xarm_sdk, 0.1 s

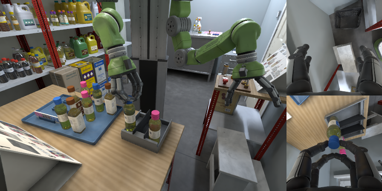R 530 54 198, 21 32 -92, -82 57 0, 21, tips 18 -18 146, 18 18 146, -18 5 141, -18 -5 141. L 421 484 173, 33 27 -91, -45 -80 -40, 126, tips 18 74 147, 18 -74 147, -18 -74 147, -18 74 147. Base. Camera 942 193 472, -83 -19 -52, -22 98 -1
right.set_servo_cartesian([530.5, 54.0, 198.1, 179.8, 22.5, -124.7])
right.set_gripper_position(139)
right.move_thumb(18.1, -18.5, 146.1)
right.move_index(18.4, 18.1, 146.4)
right.move_middle(-18.4, 4.9, 141.4)
right.move_ring(-18.4, -5.4, 141.3)
left.set_servo_cartesian([421.4, 484.4, 172.5, -156.2, -8.1, -32.9])
left.set_gripper_position(850)
left.move_thumb(18.4, 74.0, 146.6)
left.move_index(18.4, -74.1, 146.5)
left.move_middle(-18.4, -74.1, 146.5)
left.move_ring(-18.4, 74.1, 146.5)
base.move(0.0, 0.0, 0.0)

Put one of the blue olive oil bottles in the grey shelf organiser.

right.set_servo_cartesian([531.1, 53.7, 180.3, 179.9, 22.5, -124.6])
right.set_gripper_position(39)
right.move_thumb(18.2, 7.1, 134.1)
right.move_index(18.4, -16.2, 128.4)
right.move_middle(-18.4, -13.6, 130.9)
right.move_ring(-18.4, 12.5, 131.5)
left.set_servo_cartesian([421.4, 484.7, 172.3, -156.2, -8.0, -32.9])
base.move(0.1, 0.0, 0.0)
